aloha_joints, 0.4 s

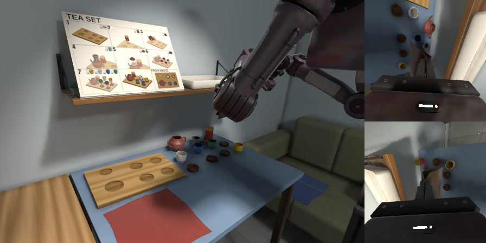R joints -9 4 6 127 -45 -79 -48, 477 -213 337, 58 1 -82, -82 -1 -58, 2. L joints 23 14 -53 111 -23 -93 -13, 475 -21 337, 58 0 -82, 82 1 58, 3. Torso joints 930. Base. Camera -109 695 502, 74 -59 -31, -61 -79 5
[0.409, 0.249, -0.918, 1.934, -0.399, -1.618, -0.225, 0.03, -0.163, 0.067, 0.110, 2.216, -0.785, -1.386, -0.836, 0.02, 0.930, 0.000, 0.000, 0.000]

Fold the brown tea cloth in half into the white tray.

[0.506, 0.265, -0.867, 2.012, -0.416, -1.653, -0.255, 0.00, -0.026, 0.045, 0.080, 2.265, -0.773, -1.436, -0.836, 0.00, 0.930, 0.000, 0.000, 0.000]
